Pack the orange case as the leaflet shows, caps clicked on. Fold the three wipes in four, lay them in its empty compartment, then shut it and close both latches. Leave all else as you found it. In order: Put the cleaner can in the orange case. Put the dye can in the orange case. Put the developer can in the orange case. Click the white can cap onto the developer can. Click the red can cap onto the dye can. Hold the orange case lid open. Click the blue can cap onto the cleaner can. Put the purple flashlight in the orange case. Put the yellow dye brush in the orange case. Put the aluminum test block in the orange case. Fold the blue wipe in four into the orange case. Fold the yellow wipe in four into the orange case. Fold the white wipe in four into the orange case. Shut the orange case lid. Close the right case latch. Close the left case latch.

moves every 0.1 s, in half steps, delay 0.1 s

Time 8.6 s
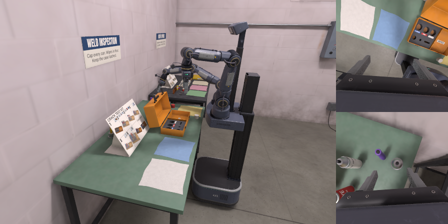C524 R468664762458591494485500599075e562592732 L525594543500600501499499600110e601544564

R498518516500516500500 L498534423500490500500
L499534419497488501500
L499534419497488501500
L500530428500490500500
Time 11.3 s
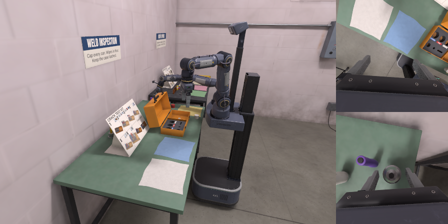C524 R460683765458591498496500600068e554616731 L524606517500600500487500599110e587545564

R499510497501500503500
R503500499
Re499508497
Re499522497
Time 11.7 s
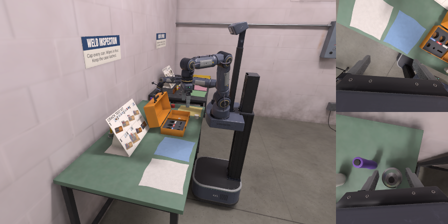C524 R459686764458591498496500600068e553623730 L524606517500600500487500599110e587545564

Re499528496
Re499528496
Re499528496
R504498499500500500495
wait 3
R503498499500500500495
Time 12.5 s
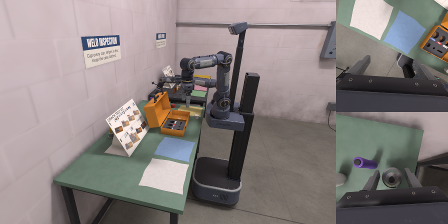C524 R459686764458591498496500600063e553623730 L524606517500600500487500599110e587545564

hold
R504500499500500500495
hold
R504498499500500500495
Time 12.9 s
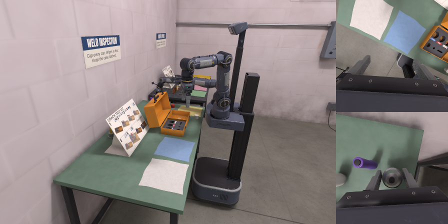C524 R459686764458591498496500600053e553624730 L524606517500600500487500599110e587545564

hold
R504498499500500500495
hold
R504498499499500502495
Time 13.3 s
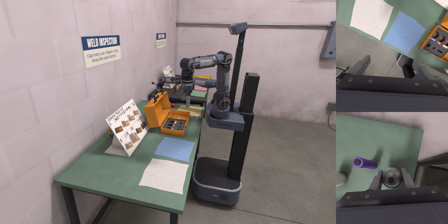C524 R459686764458591498496500600044e553624730 L524606517500600500487500599110e587545564

hold
R503498499500500500495
R503498499
R504498499500500500504
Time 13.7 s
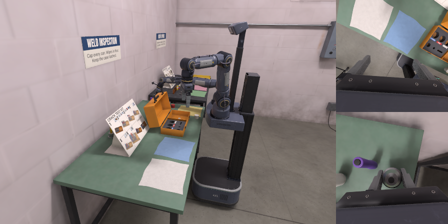C524 R459686764458591498496500600044e553624730 L524606517500600500487500599110e587545564

hold
hold
hold
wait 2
R505496498
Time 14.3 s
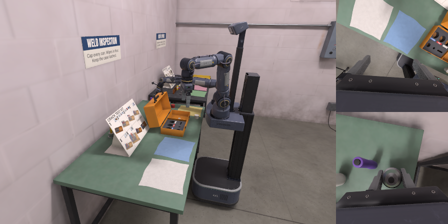C524 R459686764458591498496500600044e553624730 L524606517500600500487500599110e587545564

hold
R504496499
hold
hold
R506474500
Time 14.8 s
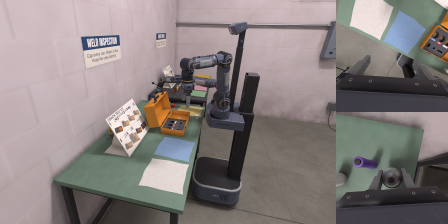C524 R459686764458591498496500600044e553622730 L524606517500600500487500599110e587545564

R509450499
R512440496
R517442495
R522446493
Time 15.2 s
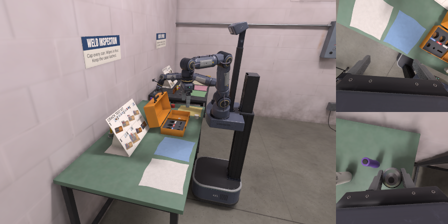C524 R461676764458591498496500600044e555611731 L524606517500600500487500599110e587545564

R527446490
R536450487
R544448484
R552452478
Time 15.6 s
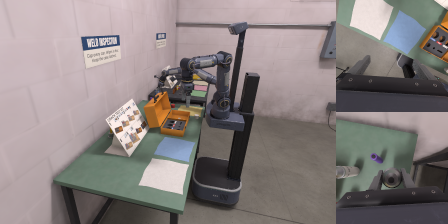C524 R466666762458591498496500600044e560594731 L524606517500600500487500599110e587545564

R560456475
R566462468
R570466465
R571474462501496498500
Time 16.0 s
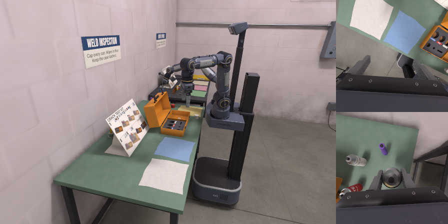C524 R480656755457590498496500600044e570575729 L524606517500600500487500599110e587545564

R574480460499492497500
R577484457498492499500
R576488455500492500500
R577490451500492500500
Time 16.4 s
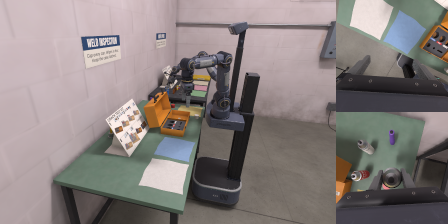C524 R493652748458591497492500600044e583562727 L524606517500600500487500599110e587545564

R577492451498492499500
R577494451498492499500
R575494450500492500500
R570494446501492498500
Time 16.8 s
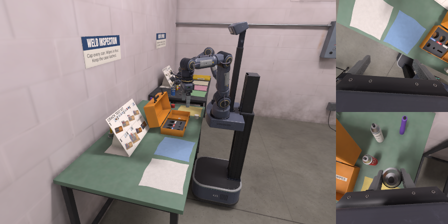C524 R512651736458590494485500599044e597553725 L524606517500600500487500599110e587545564

R566496445501492498500
R561498441500492500500
R551498440498492499500
R541498432498490499500
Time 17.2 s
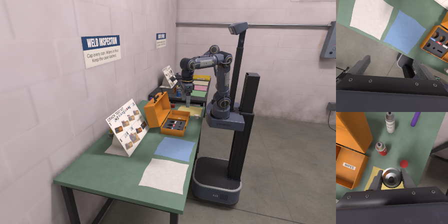C524 R526650724458591492480500598044e609547721 L524606517500600500487500599110e587545564

R531498426500490500500
R522500421500490500500
R516502419500488500500
R509502416500488500500
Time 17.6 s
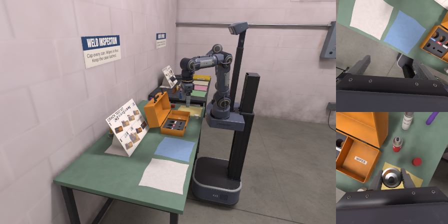C524 R531650709459591489473500596044e614545718 L524606517500600500487500599110e587545564

R505502415498488499500
R504502412498488499500
R502500411500488500500
R498502415500488500500
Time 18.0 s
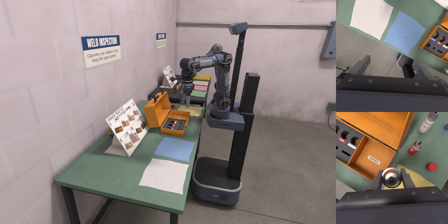C524 R532651688461591485464500593044e610544713 L524606517500600500487500599110e587545564

R495504413499488502500
R491504412499488502500e467500450
R488504413500490500500
R481508415498494499500
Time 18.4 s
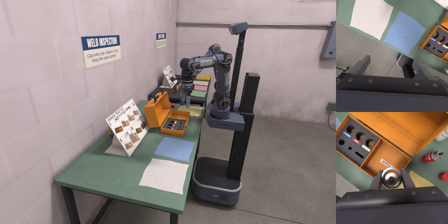C524 R531653669462591481456500590044e604543704 L524606517500600500487500599110e587545564

R475510415
R470510417
R467510418
R464510417
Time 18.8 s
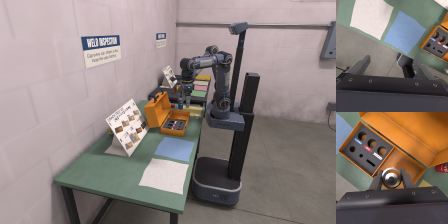C524 R525655650463591480454500589044e595545690 L524606517500600500487500599110e587545564

R463512419
R459512418
R459512419
R460512420
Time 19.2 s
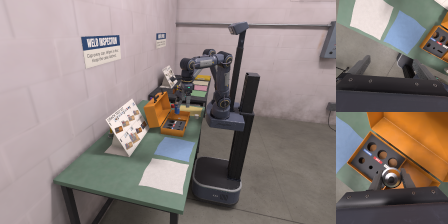C524 R516658631463591480454501589044e587551675 L524606517500600500487500599110e587545564

R459512418
R459512419
R463512425
R480506455
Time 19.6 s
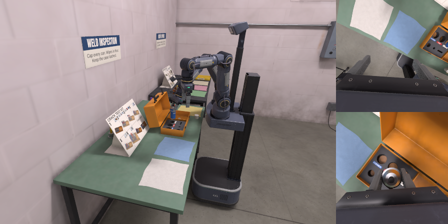C524 R506662613463591480454500589044e580560662 L524606517500600500487500599110e587545564

R495500485
R501496503
hold
hold
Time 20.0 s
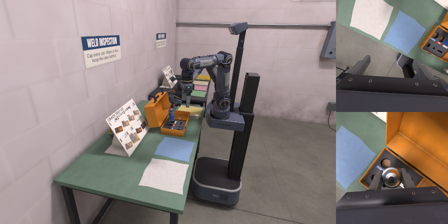C524 R505662609463591480454501589044e578563658 L524606517500600500487500599110e587545564

hold
R501498503
R501498504
hold
hold
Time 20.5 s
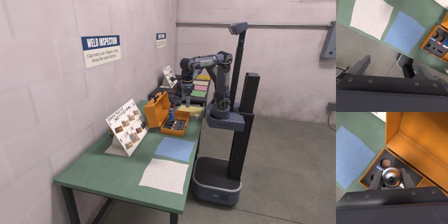C524 R504662609463591480454501589044e578563658 L524606517500600500487500599110e587545564

hold
R494506487
R487516472
R485520465
R484518467502500501500
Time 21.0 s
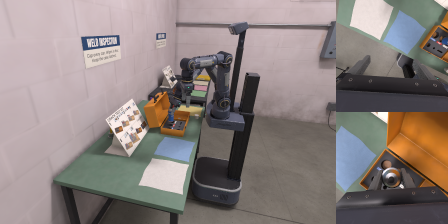C524 R503664606463591480454501589044e576566656 L524606517500600500487500599110e587545564

R484518467
R485520469500500500500
R491520478
R495520490
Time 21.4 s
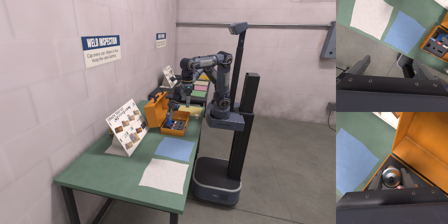C524 R499669599463591481454500589044e573573650 L524606517500600500487500599110e587545564

R498520493
R498518495
R499510497
hold
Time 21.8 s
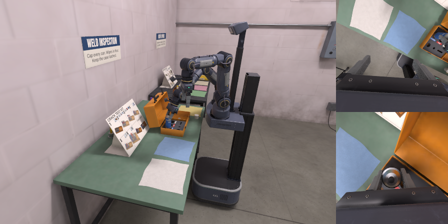C524 R497674596463591481454500589044e571577647 L524606517500600500487500599110e587545564

hold
hold
hold
R502502501
R502506501
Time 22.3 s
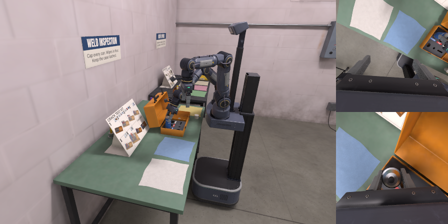C524 R497675596463591481454500589044e571578647 L524606517500600500487500599110e587545564

R502508501
R504508501
R504508501
R504510501
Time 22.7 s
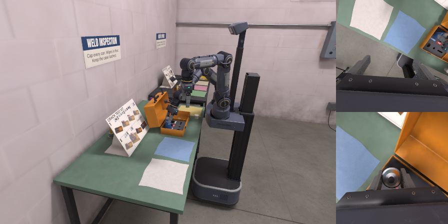C524 R497677596463591481454500589044e571579647 L524606517500600500487500599110e587545564

R502514501
R501516503
R501516503
R504518501
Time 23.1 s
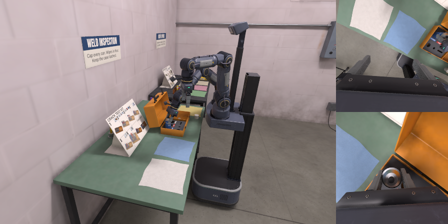C524 R497681596463591481454500589044e570581646 L524606517500600500487500599110e587545564

R504518501
R502518501
hold
R502504501
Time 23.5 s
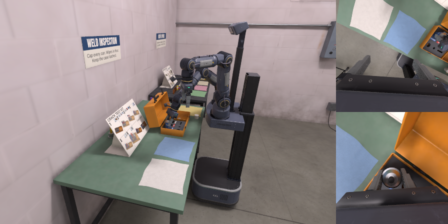C524 R497684596463591481454500589044e569583645 L524606517500600500487500599110e587545564

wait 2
R502502501500500500517
R502500501
R502498501
hold
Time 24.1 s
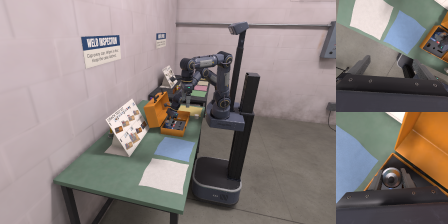C524 R497684596463591481454500589044e569583645 L524606517500600500487500599110e587545564

hold
hold
R503498503
hold
hold
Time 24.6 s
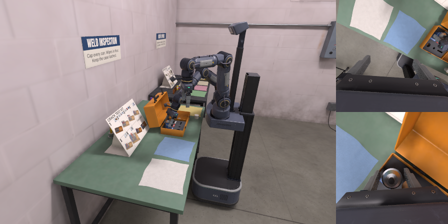C524 R497684596463591481454500589061e569583645 L524606517500600500487500599110e587545564

hold
R511476506
R521454512
R527444514
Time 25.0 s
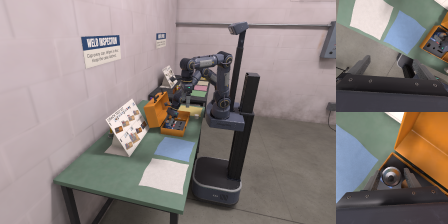C524 R498681597463591481454500589061e570582645 L524606517500600500487500599110e587545564

R527448518
R527452520
R528454523500500500503
R530456528
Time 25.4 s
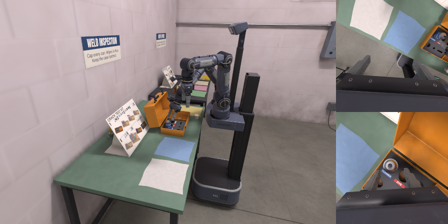C524 R503671600463591481454500589061e575571650 L524606517500600500487500599110e587545564

R532456535500500500505
R536458542
R536464547
R536468553
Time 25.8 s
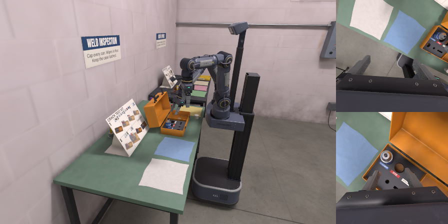C524 R511661609463591481454500589066e582561656 L524606517500600500487500599110e587545564

R536472560501498498504
R537478568501494498500
R537482575500490500500
R536486578500490500500
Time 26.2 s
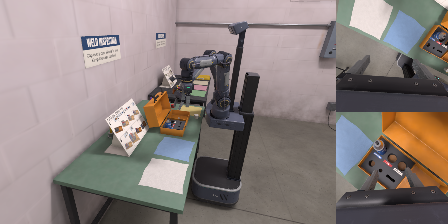C524 R518656622464591480451500587070e588553667 L524606517500600500487500599110e587545564

R537488581500488500500
R534490584500488500500
R534492589500488500504
R532496588500488500500
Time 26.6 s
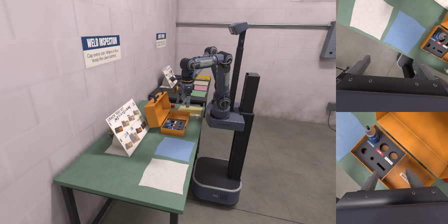C524 R525654640465591476444500583070e592547685 L524606517500600500487500599110e587545564

R530496589501488498505
R525496592501488498500
R520498592500488500500
R515500588500488500500
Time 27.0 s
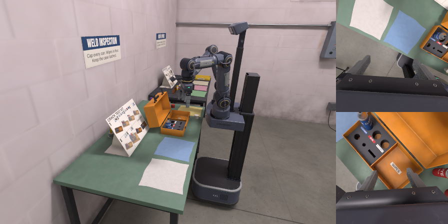C524 R530653657468591474437500578075e597546703 L524606517500600500487500599110e587545564

R509500588500486500500
R503500588500484500500
R498502590500484500500
R496504588502484501500
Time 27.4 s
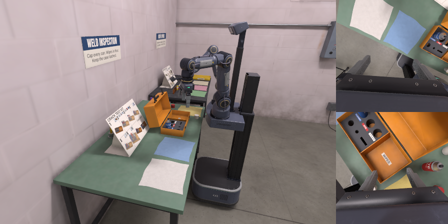C524 R532653677471591470429500571075e603548718 L524606517500600500487500599110e587546564

R493504587502486501500
R490506583500486500500e498514529
R486508576500484500500
R480510569500484500500
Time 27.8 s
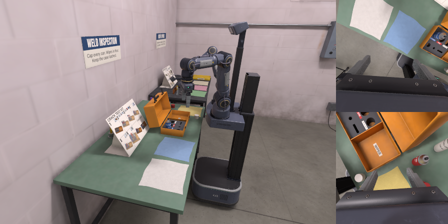C524 R529655697475591467421500561075e604551727 L524606517500600500487500599110e587545564

R474512561500486500500
R468514548500490500500
R461518537502496501500
R455522526
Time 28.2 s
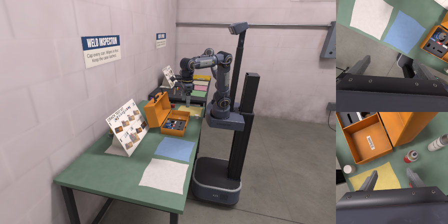C524 R522657709478591464415501553075e599556732 L524606517500600500487500599110e587545564

R450524521
R447524513
R443526505
R441528500
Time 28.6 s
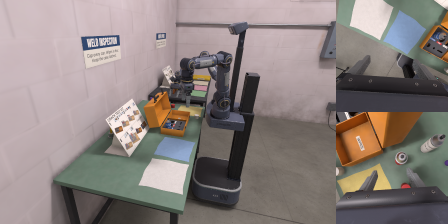C524 R511663713478591465416500554075e589563735 L524606517500600500487500599110e587545564

R443526499
R468514501
hold
hold
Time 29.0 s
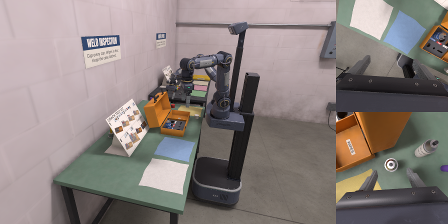C524 R501668713478591465416500554075e579570734 L524606517500600500487500599110e587545564

hold
R498512493
R494526487500500500497
R494534487
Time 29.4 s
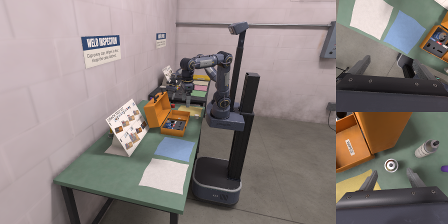C524 R501670712478591465416500554075e579571734 L524606517500600500487500599110e587545564

R494532487
R494530487
R496530488500500500495
R496532488
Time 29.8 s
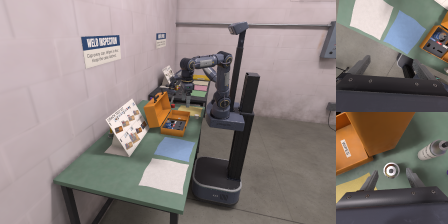C524 R499676709478591465416500554072e574575734 L524606517500600500487500599110e587545564

R495532485
R494530487
R496530488
R498516493
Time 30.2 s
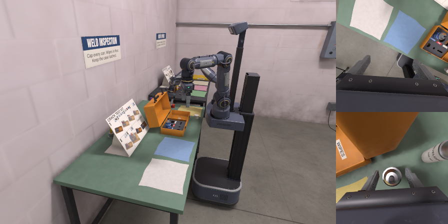C524 R498684706478591465416500554067e570579733 L524606517500600500487500599110e587545564

R501504498
hold
hold
R502498501499500502495
hold
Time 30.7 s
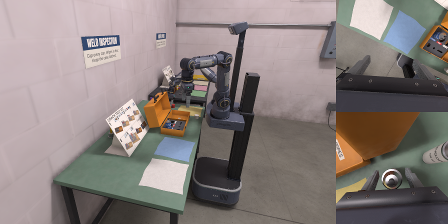C524 R497686705478591465416500554067e569581733 L524606517500600500487500599110e587545564

hold
hold
hold
R502500501500500500495
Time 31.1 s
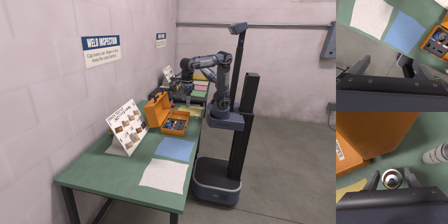C524 R497686705478591465416500554062e569581733 L524606517500600500487500599110e587545564

hold
R502498501500500500495
hold
R502498501500500500495
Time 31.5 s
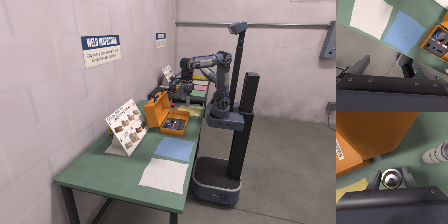C524 R497686705478591465416500554052e569581733 L524606517500600500487500599110e587545564

hold
R503500499500500500495
hold
R503500499500500500495
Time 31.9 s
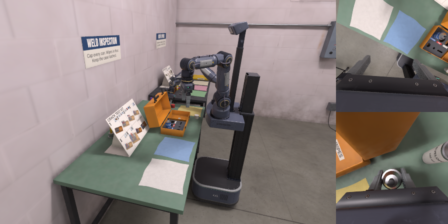C524 R497686705478591465416500554044e569581733 L524606517500600500487500599110e587545564

hold
R502500501
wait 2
R504480501
R505460504
R507450505
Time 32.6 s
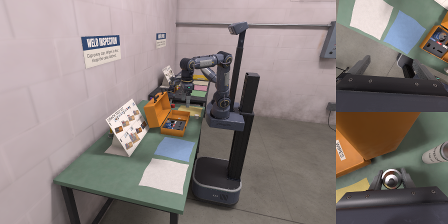C524 R497684705478591465416500554044e570580733 L524606517500600500487500599110e587545564

R513452507
R518452509
R522454510
R532456511
